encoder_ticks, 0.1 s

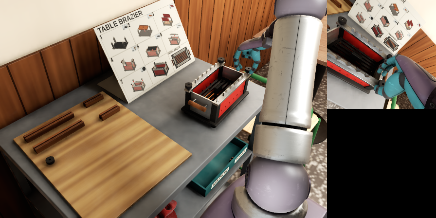R joints 58 44 -9 75 50 58 -96, 411 -470 134, 0 0 -100, 100 10 0, 31, tips 14 22 124, 24 68 125, 6 68 125, -10 41 64, -22 40 57. Torso joints 680. Base. Camera -30 397 738, 53 -54 -65, -71 -70 0
2712,2547,1940,2902,2619,2713,950,31,14,22,124,24,68,125,6,68,125,-10,41,64,-22,40,57,680,0,0,2048

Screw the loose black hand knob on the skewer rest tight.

2736,2536,1941,2922,2618,2722,926,28,16,26,124,23,69,125,6,68,125,-10,41,65,-22,40,58,680,0,0,2048
